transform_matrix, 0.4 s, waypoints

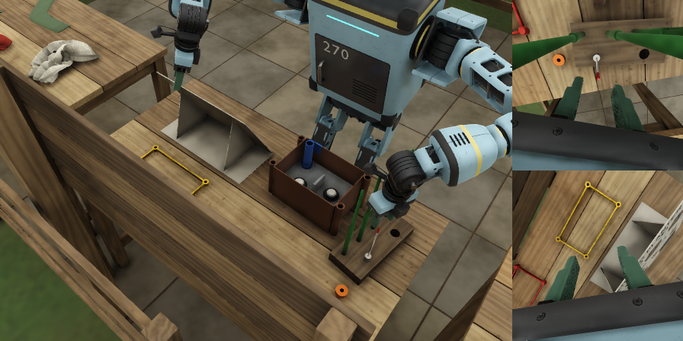R 495 -350 395, 21 -23 -95, -71 -70 1, 53. L 448 346 258, -3 -5 -100, -91 41 1, 39. Base. Camera 1146 498 1195, -50 -42 -76, -64 77 0
right matrix: 0.669 -0.712 0.211 0.495 -0.675 -0.702 -0.228 -0.350 0.311 0.011 -0.950 0.395; gripper: 0.053
left matrix: -0.411 -0.911 -0.034 0.448 -0.910 0.412 -0.048 0.346 0.058 0.011 -0.998 0.258; gripper: 0.039
base: 0.000 0.000 0.000

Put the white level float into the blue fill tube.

right matrix: 0.670 -0.712 0.210 0.495 -0.675 -0.702 -0.229 -0.351 0.310 0.012 -0.951 0.394
left matrix: -0.410 -0.911 -0.033 0.447 -0.910 0.411 -0.048 0.346 0.057 0.010 -0.998 0.254; gripper: 0.028
